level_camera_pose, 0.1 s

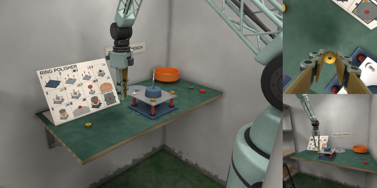R -99 494 1151, 0 100 -1, 36 1 93, 28. Base. Camera 625, 0 39 92, 100 -1 0
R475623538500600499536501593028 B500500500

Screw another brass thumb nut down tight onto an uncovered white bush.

R481620547500600500521500598016
